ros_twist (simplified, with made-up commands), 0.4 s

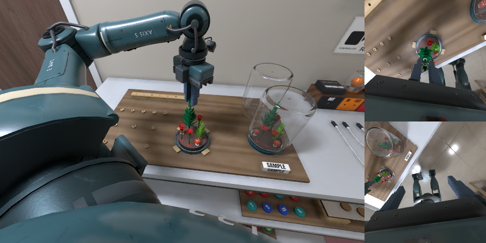R 408 -85 1274, 0 0 -100, 0 -100 0, 110. L 373 326 1010, 0 0 -100, -9 -100 0, 18. Base. Head 47 44. Camera 86 60 1296, 49 52 -70, 73 -69 0

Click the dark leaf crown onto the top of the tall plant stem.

right_twist: {linear: {x: 0.000, y: 0.000, z: 0.000}, angular: {x: 0.00, y: 0.00, z: 0.00}}
right_gripper: {position: 0.110}
left_twist: {linear: {x: 0.001, y: -0.001, z: -0.024}, angular: {x: 0.00, y: 0.00, z: 0.00}}
left_gripper: {position: 0.014}
cmd_vel: {linear: {x: 0.000, y: 0.000}, angular: {z: 0.000}}
head: {pan: 0.00, tilt: 0.00}
